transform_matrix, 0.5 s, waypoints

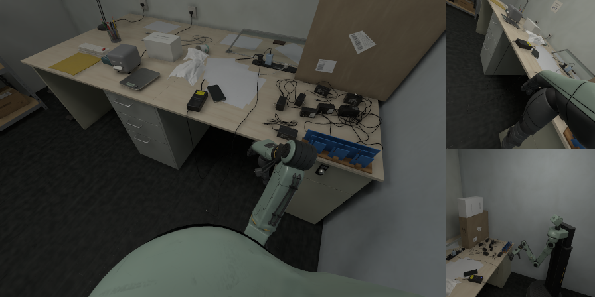R 435 -276 242, 1 0 -100, 100 0 1, 115, tips 19 -13 148, 27 125 149, 5 126 150, -16 126 145. Base. Head -18 52. Camera 99 -24 859, 59 -19 -78, -31 -95 0
matrix: 0.000 1.000 0.005 0.435 1.000 0.000 0.002 -0.276 0.002 0.005 -1.000 0.242; gripper: 0.115; thumb: 0.019 -0.013 0.148; index: 0.027 0.125 0.149; middle: 0.005 0.126 0.150; ring: -0.016 0.126 0.145
base: 0.000 0.000 0.000
head: -0.314 0.904

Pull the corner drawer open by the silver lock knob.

matrix: 0.000 1.000 0.001 0.437 1.000 0.000 0.000 -0.276 0.000 0.001 -1.000 0.241
base: -0.016 0.000 -0.020
